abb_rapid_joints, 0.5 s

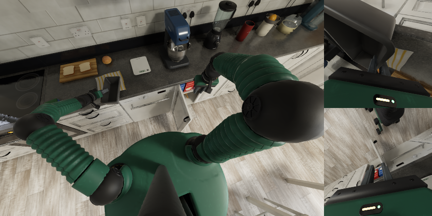R joints 22 0 -5 126 2 46 -11, 376 -336 1017, 13 -4 -99, 29 96 0, 26. L joints 36 64 23 84 -103 -23 74, 706 272 829, 66 -40 -63, 23 91 -33, 10. Torso joints 787. Base. Camera 99 -5 1582, 38 -14 -91, -31 -95 1
T_ROB_R: MoveAbsJ [22.1,-0.3,-4.9,126.2,2.4,46.2,-11.5], vmax, fine, tool0;
T_ROB_R: g_MoveTo 25.8;
T_ROB_L: MoveAbsJ [35.7,64.3,23.1,84.0,-103.1,-22.6,73.6], vmax, fine, tool0;
T_ROB_L: g_MoveTo 10.1;
Set_torso [786.5];
Set_base [0.0,0.0,0.0];

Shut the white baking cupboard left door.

T_ROB_R: MoveAbsJ [21.6,-0.6,-4.5,126.4,2.0,46.2,-10.4], vmax, fine, tool0;
T_ROB_L: MoveAbsJ [35.8,64.6,22.6,83.4,-103.7,-23.7,74.5], vmax, fine, tool0;
T_ROB_L: g_MoveTo 0.0;
Set_base [-0.4,-0.5,0.0];
